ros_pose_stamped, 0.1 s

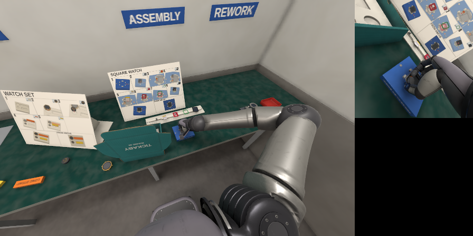R 467 -170 33, -2 8 -100, 98 17 0, 0, tips 15 29 90, 16 46 92, 5 38 54, -8 35 48. Base. Head -19 51. Camera 123 -26 615, 60 -20 -78, -32 -95 0
pose: {position: {x: 0.4670, y: -0.1700, z: 0.0326}, orientation: {x: -0.642, y: -0.766, z: -0.023, w: 0.031}}
gripper: {position: 0.0001}
thumb: {thumb_x: 0.0150, thumb_y: 0.0293, thumb_z: 0.0902}
index: {index_x: 0.0160, index_y: 0.0465, index_z: 0.0917}
middle: {middle_x: 0.0054, middle_y: 0.0375, middle_z: 0.0539}
ring: {ring_x: -0.0083, ring_y: 0.0349, ring_z: 0.0484}
base: {forward: 0.0000, left: 0.0000, turn_left: 0.000}
head: {pan: -0.326, tilt: 0.889}

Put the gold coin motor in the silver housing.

pose: {position: {x: 0.4673, y: -0.1699, z: 0.0298}, orientation: {x: -0.642, y: -0.766, z: -0.023, w: 0.031}}
gripper: {position: 0.0000}
thumb: {thumb_x: 0.0154, thumb_y: 0.0338, thumb_z: 0.0882}
index: {index_x: 0.0166, index_y: 0.0423, index_z: 0.0895}
middle: {middle_x: 0.0054, middle_y: 0.0375, middle_z: 0.0538}
ring: {ring_x: -0.0083, ring_y: 0.0349, ring_z: 0.0483}
base: {forward: -0.0001, left: 0.0000, turn_left: 0.000}
